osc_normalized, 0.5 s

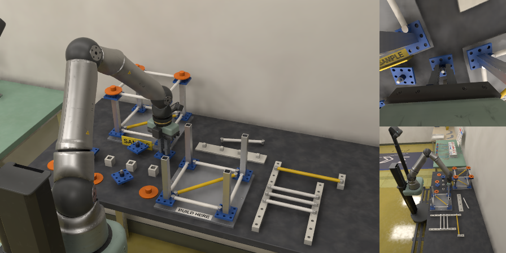R 532 -37 52, 0 0 -100, -26 -97 0, 15. Base. Camera -714 -633 1032, 78 31 -54, 36 -93 -2

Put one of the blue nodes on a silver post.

[-0.030, -0.039, 0.512, -0.001, -0.001, 0.026, 1.00, 0.000, 0.000, 0.000]
